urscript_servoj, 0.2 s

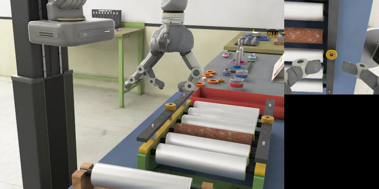R joints 3 34 -15 107 1 47 131, 570 -141 992, 0 0 -100, -98 -18 0, 38, tips 0 -32 158, 30 118 163, 0 29 160, -30 118 163. Torso joints 859. Base. Camera 995 -951 1248, -52 81 -29, 84 54 1
servoj([0.0597, 0.5999, -0.2621, 1.8616, 0.0156, 0.8240, 2.2915])
rq_move(192)
set_thumb([0.000, -0.032, 0.158])
set_index([0.030, 0.118, 0.163])
set_middle([0.000, 0.029, 0.160])
set_ring([-0.030, 0.118, 0.163])
set_torso([0.859])
set_base([0.000, 0.000, 0.0000])

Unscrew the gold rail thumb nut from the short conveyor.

servoj([0.0191, 0.6590, -0.3083, 1.8673, 0.1098, 0.7672, 2.4778])
set_index([0.030, 0.124, 0.157])
set_middle([0.000, 0.029, 0.161])
set_ring([-0.030, 0.121, 0.159])
set_base([0.000, 0.000, 0.0001])
